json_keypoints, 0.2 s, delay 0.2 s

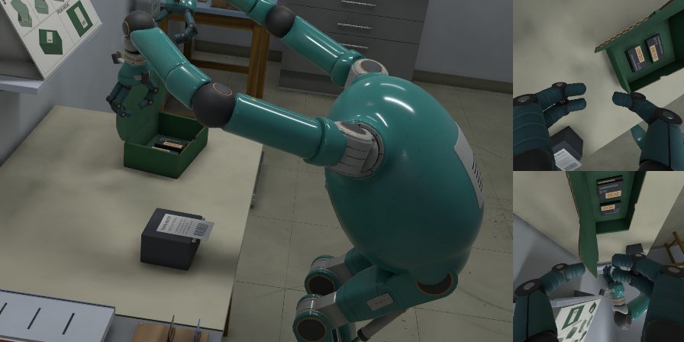R 655 -128 300, 6 65 -75, -99 12 3, 34, tips 0 -26 130, 12 25 131, -12 25 131. L 637 168 206, 9 -16 -98, -52 -85 9, 33, tips 0 27 130, 12 -24 130, -12 -24 130. Base. Camera 16 1781 972, 16 -87 -46, -97 -23 11
{"right": {"points": [648.5, -206.3, 390.0, 681.9, -131.0, 298.6, 628.5, -124.4, 300.4], "thumb": [0.0, -25.9, 129.7], "index": [11.5, 25.0, 131.0], "middle": [-11.5, 25.2, 131.0]}, "left": {"points": [626.5, 186.3, 323.7, 623.5, 145.0, 207.9, 651.2, 190.3, 203.3], "thumb": [0.0, 26.8, 129.9], "index": [11.5, -23.7, 130.4], "middle": [-11.5, -23.5, 130.1]}, "base": [0.0, 0.0, 0.000]}

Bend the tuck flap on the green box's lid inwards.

{"right": {"points": [671.6, -202.5, 385.2, 702.4, -120.0, 299.4, 648.9, -117.7, 299.1], "index": [11.5, 25.1, 130.9], "middle": [-11.5, 25.3, 130.9]}, "left": {"points": [657.9, 194.5, 317.0, 642.2, 140.6, 207.5, 691.9, 161.8, 203.4], "thumb": [0.0, 26.4, 129.3], "index": [11.5, -24.8, 130.6], "middle": [-11.5, -24.5, 130.4]}, "base": [0.1, 0.0, 0.000]}
